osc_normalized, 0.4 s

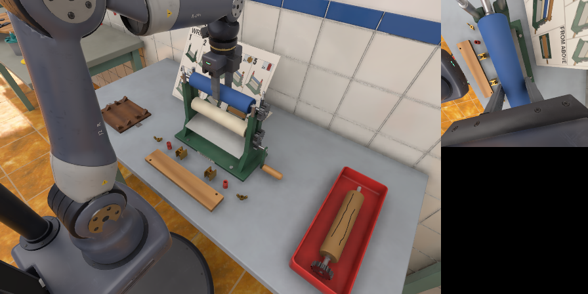R 491 2 237, 1 0 -100, 100 0 1, 44. Camera 42 -352 607, 54 43 -73, 63 -77 2

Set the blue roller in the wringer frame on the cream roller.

[0.005, -0.002, -0.236, 0.000, 0.000, 0.000, 0.37]
